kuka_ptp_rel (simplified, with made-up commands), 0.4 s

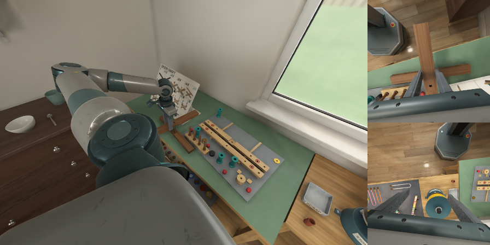R joints 112 48 -96 97 -74 98 -131, 604 -302 391, 0 0 -100, 0 100 0, 128. L joints 94 110 -114 122 78 -74 21, 273 608 96, 0 0 -100, -12 99 0, 39. Torso joints 723. Base. Head 62 45. Camera 92 73 691, 33 62 -71, 88 -47 0

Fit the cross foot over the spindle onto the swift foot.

L: PTP_REL {A1 -0.56, A2 -0.61, A3 -1.35, A4 -0.59, A5 -0.71, A6 1.81, A7 0.32}
L: GRIP(27.8)
